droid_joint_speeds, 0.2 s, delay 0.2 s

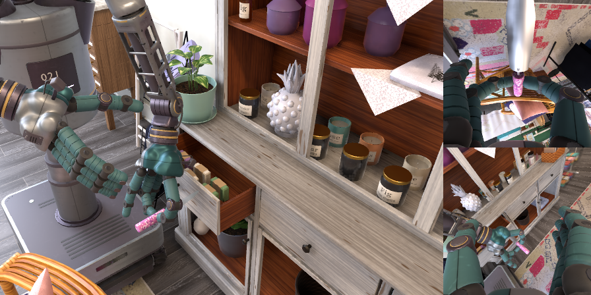R joints 9 49 -7 121 108 46 -68, 686 -13 1037, 48 73 -48, 70 -65 -30, 202, tips 0 -119 232, 37 116 235, 0 116 235, -37 116 235. L joints -18 86 -35 104 -50 -43 -115, 648 65 700, 32 -39 -86, 94 6 33, 18, tips 0 27 207, 37 -124 232, 0 -19 210, -37 -125 232. Torso joints 240. Camera 1452 -321 1580, -64 51 -58, 62 78 0

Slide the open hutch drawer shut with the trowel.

[0.00, 0.00, 0.00, 0.00, 0.01, 0.00, 0.00, 0.00, 0.000, 0.000, 0.000, 0.000, 0.000, 0.000, 0.000, 0.000, 0.000, 0.000, 0.000, 0.000, 0.18, -0.04, -0.09, -0.02, -0.19, -0.09, 0.00, 0.98, 0.000, 0.000, 0.000, 0.000, 0.000, 0.000, 0.000, 0.000, 0.000, 0.000, 0.000, 0.000, 0.000]
